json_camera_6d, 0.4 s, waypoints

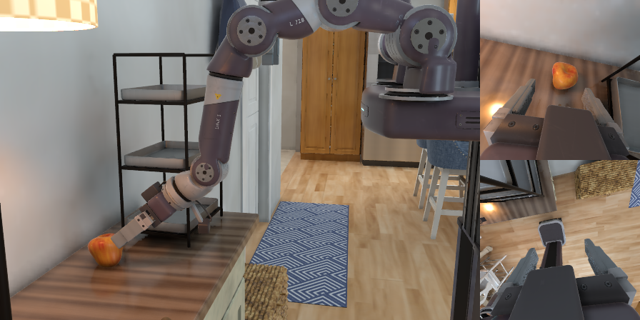R 83 -269 1334, 0 98 20, 22 -20 96, 94. L -229 148 1031, -76 58 28, 20 -20 96, 94. Camera 435, 0 -98 -20
{"right": {"position": [0.083, -0.269, 1.334], "rotation": [-0.976, -0.041, 0.214, 0.217, -0.198, 0.956], "gripper": 0.094}, "left": {"position": [-0.229, 0.148, 1.031], "rotation": [-0.615, -0.788, -0.033, 0.203, -0.199, 0.959], "gripper": 0.094}}

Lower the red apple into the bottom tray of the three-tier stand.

{"right": {"position": [0.083, -0.269, 1.335], "rotation": [-0.976, -0.041, 0.213, 0.217, -0.197, 0.956], "gripper": 0.094}, "left": {"position": [-0.287, 0.193, 1.067], "rotation": [-0.615, -0.788, -0.028, 0.212, -0.199, 0.957], "gripper": 0.094}}
